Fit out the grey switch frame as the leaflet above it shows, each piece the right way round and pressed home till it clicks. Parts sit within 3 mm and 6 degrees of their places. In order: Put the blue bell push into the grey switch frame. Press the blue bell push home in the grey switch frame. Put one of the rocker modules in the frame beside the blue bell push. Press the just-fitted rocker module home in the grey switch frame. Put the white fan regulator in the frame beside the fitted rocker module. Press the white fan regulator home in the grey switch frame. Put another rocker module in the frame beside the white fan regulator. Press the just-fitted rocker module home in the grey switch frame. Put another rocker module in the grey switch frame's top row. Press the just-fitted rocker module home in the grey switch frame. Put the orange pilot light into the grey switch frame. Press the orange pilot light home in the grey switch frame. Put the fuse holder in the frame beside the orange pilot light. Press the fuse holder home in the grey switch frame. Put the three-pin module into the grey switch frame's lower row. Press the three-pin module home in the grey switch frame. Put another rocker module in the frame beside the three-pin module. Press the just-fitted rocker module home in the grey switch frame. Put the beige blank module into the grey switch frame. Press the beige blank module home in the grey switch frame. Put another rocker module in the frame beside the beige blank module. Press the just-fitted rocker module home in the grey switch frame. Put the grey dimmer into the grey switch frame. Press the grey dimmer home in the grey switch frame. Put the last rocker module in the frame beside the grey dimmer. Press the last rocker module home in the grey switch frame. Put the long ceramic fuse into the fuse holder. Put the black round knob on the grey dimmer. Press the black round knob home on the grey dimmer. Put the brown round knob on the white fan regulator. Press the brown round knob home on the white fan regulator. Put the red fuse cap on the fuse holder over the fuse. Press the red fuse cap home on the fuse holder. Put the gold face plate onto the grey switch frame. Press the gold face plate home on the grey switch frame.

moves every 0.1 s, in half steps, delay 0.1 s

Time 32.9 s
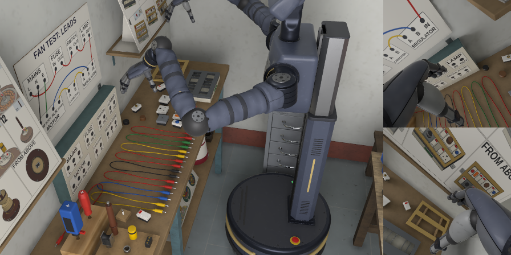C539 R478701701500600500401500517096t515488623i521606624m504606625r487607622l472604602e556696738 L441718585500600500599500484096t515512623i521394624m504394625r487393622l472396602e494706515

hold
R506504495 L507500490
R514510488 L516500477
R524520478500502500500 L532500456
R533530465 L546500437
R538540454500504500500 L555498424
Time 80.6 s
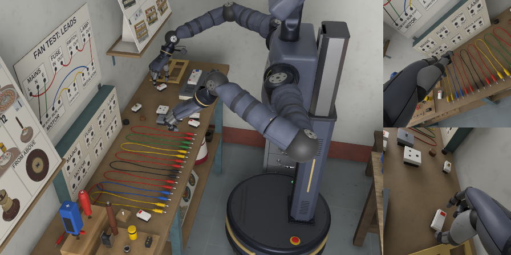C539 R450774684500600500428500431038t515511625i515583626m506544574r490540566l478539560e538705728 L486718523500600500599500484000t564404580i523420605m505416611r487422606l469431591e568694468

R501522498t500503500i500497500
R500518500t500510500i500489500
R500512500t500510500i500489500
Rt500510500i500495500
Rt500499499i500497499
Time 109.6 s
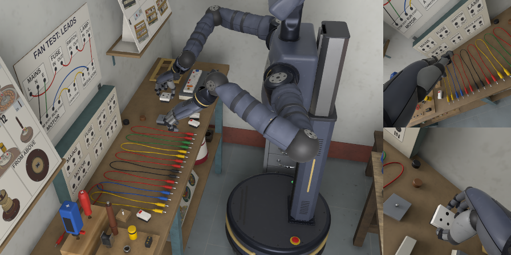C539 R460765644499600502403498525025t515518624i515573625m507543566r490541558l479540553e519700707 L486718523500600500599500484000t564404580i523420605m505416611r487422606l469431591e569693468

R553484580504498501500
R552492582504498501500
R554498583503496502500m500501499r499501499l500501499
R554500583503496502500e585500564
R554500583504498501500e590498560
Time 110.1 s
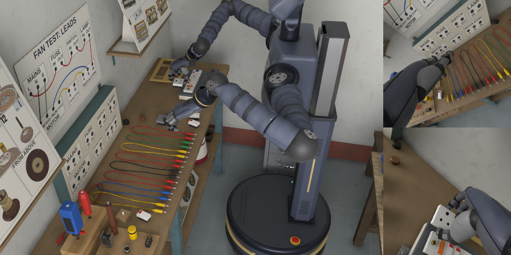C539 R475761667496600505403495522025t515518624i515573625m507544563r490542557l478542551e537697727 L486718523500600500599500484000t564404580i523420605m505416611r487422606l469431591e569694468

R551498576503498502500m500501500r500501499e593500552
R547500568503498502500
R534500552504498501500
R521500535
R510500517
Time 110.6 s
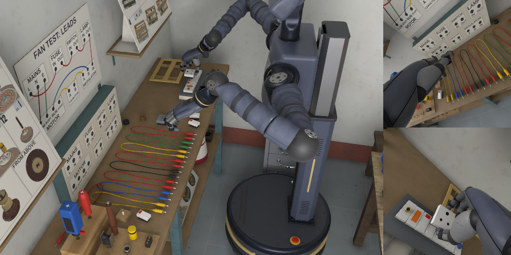C539 R487761685494599508402492520026t515518624i515573625m507545563r490543556l478542551e561698740 L486718523500600500599500484000t564404580i523420605m505416611r487422606l469431591e569693468

hold
R500500500
R500500500
hold
B498500499
B496500497
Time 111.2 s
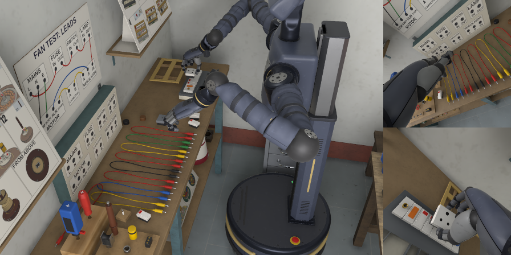C539 R488761687494599508402493520026t515518624i515573625m507545563r490543556l478542551e564698741 L486718523500600500599500484000t564404580i523420605m505416611r487422606l469431591e569693468

B493500494
B492500493
B492500493
B494500495
B496500497
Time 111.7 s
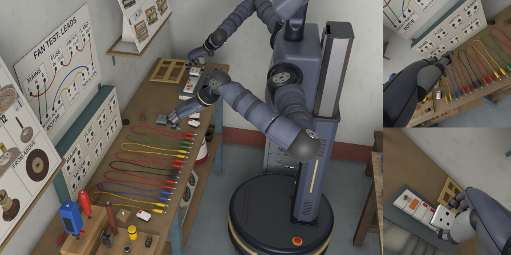C539 R494761688494599508403492522026t515518624i515573625m507545563r490543556l478542551e570698741 L488718524500600500598500481000t564404580i523420605m505416611r487422606l469431591e569693468

hold
hold
hold
hold
hold
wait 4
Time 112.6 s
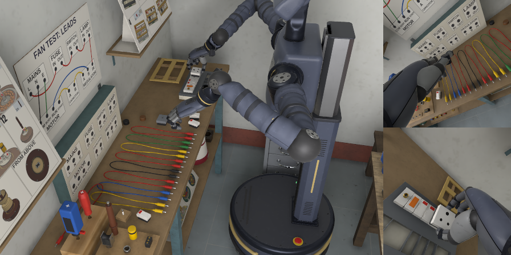C539 R494761688494599508403493522026t515518624i515573625m507545563r490543556l478542551e572698741 L488718525500600500598500481000t564404580i523420605m505416611r487422606l469431591e570693468

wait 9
R500500500
Re498496499 L500502500e504490501
R500502500e496490499 Le510480500
Re496484499 Le513470499
Re494480498 Le513464499
Re492478497 Le512460501
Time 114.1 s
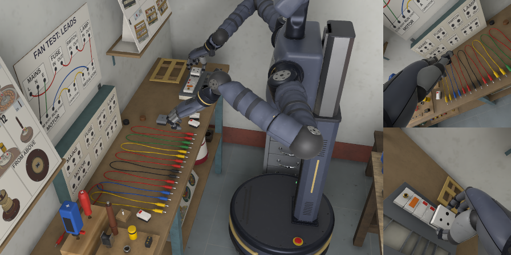C539 R494762689494599509403492522026t515518624i515573625m507545563r490543556l478542551e571696741 L488718525500600500598500481000t564404580i523420605m505416611r487422606l469431591e571689468

Re492476497 Le512458501
R500500500e492478497 Le512460501
R500498500e494478498 Le509462501
Re494482498 L500498500e504468501
Re496486499 Le503476500
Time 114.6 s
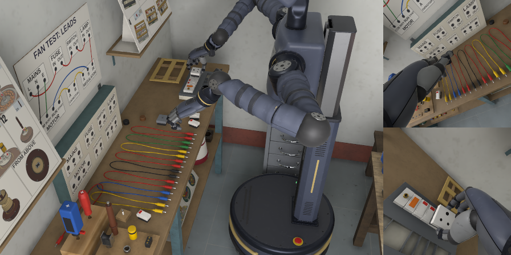C539 R494762688494599508403493522026t515518624i515573625m507545563r490543556l478542551e569690740 L488719525500600500598500481000t564404580i523420605m505416611r487422606l469431591e574679469

R500498500
hold
hold
hold
hold
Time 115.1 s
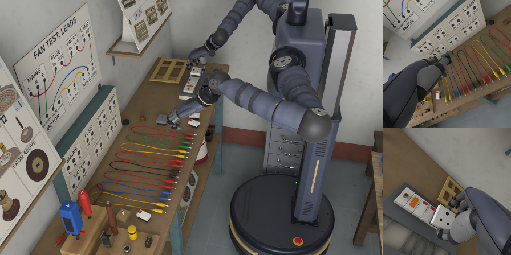C539 R494762689494599509403493522026t515518624i515573625m507545563r490543556l478542551e568688740 L488718525500600500598500481000t564404580i523420605m505416611r487422606l469431591e574676469

R513494507
R529490518500502500500
R551492532502504501500
R567500541
R566518542502502501500
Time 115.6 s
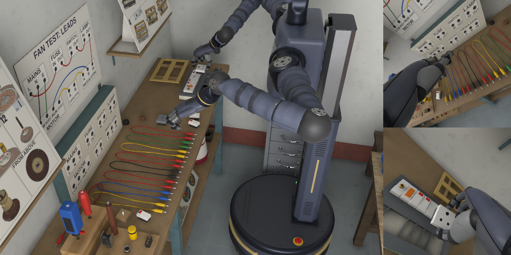C539 R500760692494599509403492523026t515518624i515573625m507545563r490543556l478542551e577688742 L488718525500600500598500481000t564404580i523420605m505416611r487422606l469431591e574676469

R554534534
R533540519500502500500 L500500500
R511536508
R502522504
hold
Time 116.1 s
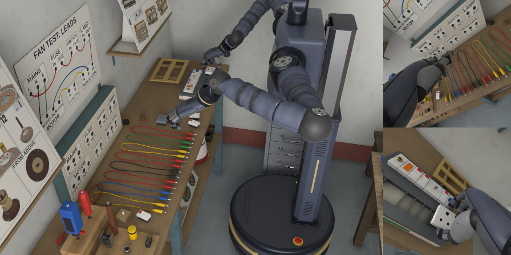C539 R512769700494599510404491525026t515518624i515573625m507545563r490543556l478542551e591690743 L488718525500600500598500481000t564404580i523420605m505416611r487422606l469431591e574676469

hold
hold
R500502500500500503500
R498506499
R500508500e491498499
